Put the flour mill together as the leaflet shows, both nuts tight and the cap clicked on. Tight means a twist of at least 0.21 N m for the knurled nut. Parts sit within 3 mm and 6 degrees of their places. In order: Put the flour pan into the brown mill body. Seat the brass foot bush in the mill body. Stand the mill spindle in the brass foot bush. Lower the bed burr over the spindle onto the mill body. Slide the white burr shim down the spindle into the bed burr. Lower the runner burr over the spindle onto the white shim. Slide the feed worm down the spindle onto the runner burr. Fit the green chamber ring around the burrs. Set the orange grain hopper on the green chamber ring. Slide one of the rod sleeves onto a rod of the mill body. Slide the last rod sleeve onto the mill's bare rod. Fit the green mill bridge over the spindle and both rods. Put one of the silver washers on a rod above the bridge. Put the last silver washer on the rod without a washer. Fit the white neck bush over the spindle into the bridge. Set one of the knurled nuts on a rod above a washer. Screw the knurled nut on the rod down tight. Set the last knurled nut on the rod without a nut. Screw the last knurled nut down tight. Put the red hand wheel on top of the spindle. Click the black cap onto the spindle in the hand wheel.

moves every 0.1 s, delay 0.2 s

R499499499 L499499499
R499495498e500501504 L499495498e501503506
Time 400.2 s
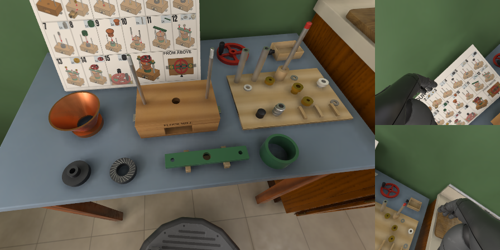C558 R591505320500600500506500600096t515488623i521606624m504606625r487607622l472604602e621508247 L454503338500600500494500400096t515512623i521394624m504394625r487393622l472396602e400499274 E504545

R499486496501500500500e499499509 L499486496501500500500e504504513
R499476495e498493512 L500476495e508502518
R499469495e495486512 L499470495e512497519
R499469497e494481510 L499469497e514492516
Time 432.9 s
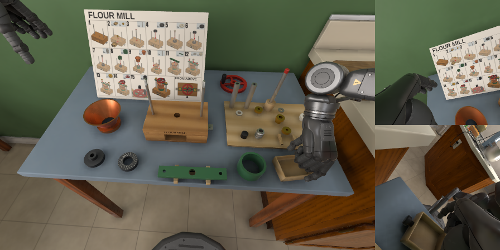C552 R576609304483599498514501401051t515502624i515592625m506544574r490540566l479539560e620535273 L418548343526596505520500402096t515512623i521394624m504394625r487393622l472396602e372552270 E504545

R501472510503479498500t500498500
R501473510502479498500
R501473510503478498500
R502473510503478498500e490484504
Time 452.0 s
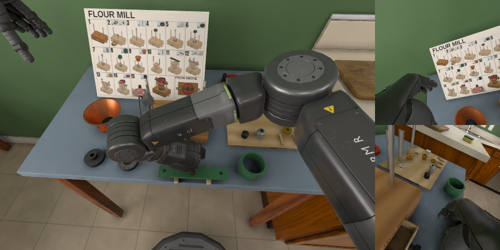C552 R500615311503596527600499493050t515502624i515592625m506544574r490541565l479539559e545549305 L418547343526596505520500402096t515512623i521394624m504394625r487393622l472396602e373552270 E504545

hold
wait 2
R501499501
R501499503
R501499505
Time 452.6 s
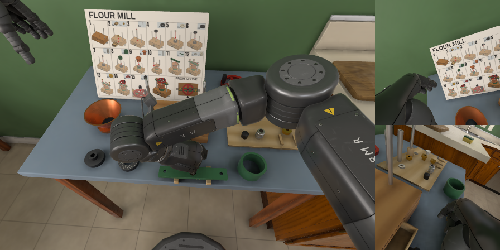C552 R500616311503596527600499493050t515502624i515592625m506544574r490541565l479539559e545550305 L418548343526596505520500402096t515512623i521394624m504394625r487393622l472396602e373552270 E504545

R502499506
R502499506
R502499505
R501499505
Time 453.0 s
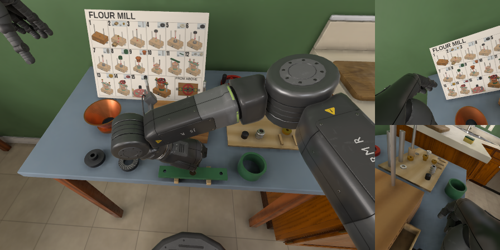C552 R500616313503596527600499493050t515502624i515592625m506544574r490541565l479539559e546550305 L418548343526596505520500402096t515512623i521394624m504394625r487393622l472396602e373552270 E504545

R501499505
R501499505
R501499505e499504500
R501499505e500505500
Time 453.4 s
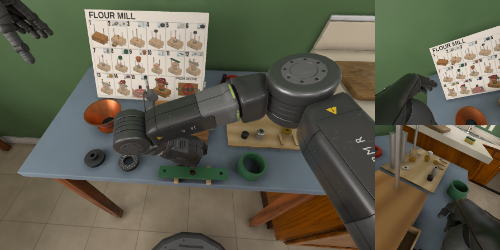C552 R500616315503596527600499493050t515502624i515592625m506544574r490541565l479539559e546550305 L418548343526596505520500402096t515512623i521394624m504394625r487393622l472396602e373552270 E504545

R501500505
R501499505
R501499505
R501499505
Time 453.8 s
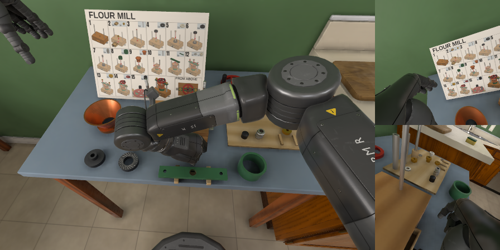C552 R501616317503596527600499493050t515502624i515592625m506544574r490541565l479539559e546551305 L418548344526596505520500402096t515512623i521394624m504394625r487393622l472396602e373552270 E504545

R502499505
R502499505
R501499504
R501499503
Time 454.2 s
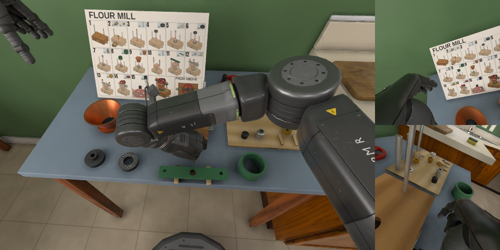C552 R501616320503596527600499493050t515502624i515592625m506544574r490541565l479539559e547550305 L418548343526596505520500402096t515512623i521394624m504394625r487393622l472396602e373552270 E504545

hold
R501499500
hold
hold
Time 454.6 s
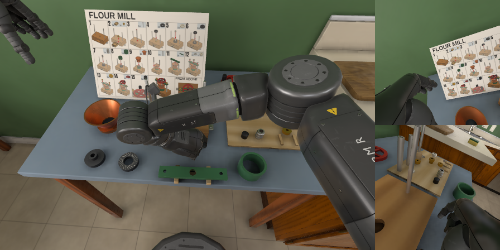C552 R501616321503596527600499494050t514503624i515592625m506544574r490541565l479539559e547550305 L418548344526596505520500402096t515512623i521394624m504394625r487393622l472396602e373552270 E504545

R500495493t502499500
R501489488t503499500
R503478488e501482500
R509470493501499500500t500503500i500497500e506471499
R526474499502497500500t499509500i500491500e522468499
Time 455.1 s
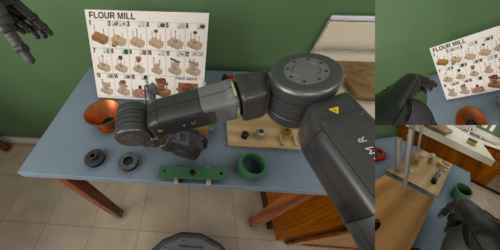C552 R501614318503596527600499494051t516502624i515592625m506544574r490541565l479539559e547550305 L418548344526596505520500402096t515512623i521394624m504394625r487393622l472396602e373552270 E504545

R544484502504495500500t499512500i500488500e537465497
R558494504504494500500t499512500i500488500e545459493
R562495506505493500500t500502500i500497500e545452487
R563495509505493500500t501513498i501487498m500500498r500500499l500500499e550461484
